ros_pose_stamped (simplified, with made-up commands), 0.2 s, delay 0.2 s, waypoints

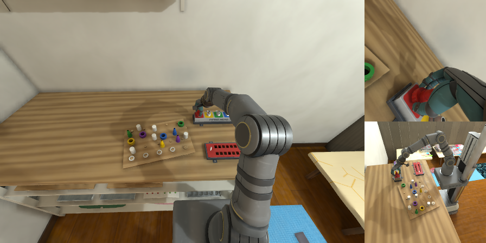R 596 45 65, 0 0 -100, 98 19 0, 29, tips 12 18 104, 21 58 105, 5 61 106. Base. Camera 21 157 583, 70 -2 -72, -3 -100 0
pose: {position: {x: 0.5961, y: 0.0450, z: 0.0651}, orientation: {x: -0.637, y: -0.771, z: -0.002, w: 0.000}}
gripper: {position: 0.0289}
thumb: {thumb_x: 0.0120, thumb_y: 0.0177, thumb_z: 0.1045}
index: {index_x: 0.0208, index_y: 0.0579, index_z: 0.1050}
middle: {middle_x: 0.0052, middle_y: 0.0606, middle_z: 0.1058}
base: {forward: 0.0000, left: 0.0000, turn_left: 0.000}

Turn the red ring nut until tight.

pose: {position: {x: 0.5962, y: 0.0451, z: 0.0728}, orientation: {x: -0.640, y: -0.769, z: -0.002, w: 0.001}}
gripper: {position: 0.0318}
thumb: {thumb_x: 0.0120, thumb_y: 0.0157, thumb_z: 0.1045}
index: {index_x: 0.0203, index_y: 0.0594, index_z: 0.1049}
middle: {middle_x: 0.0052, middle_y: 0.0618, middle_z: 0.1055}
base: {forward: 0.0001, left: 0.0000, turn_left: 0.000}
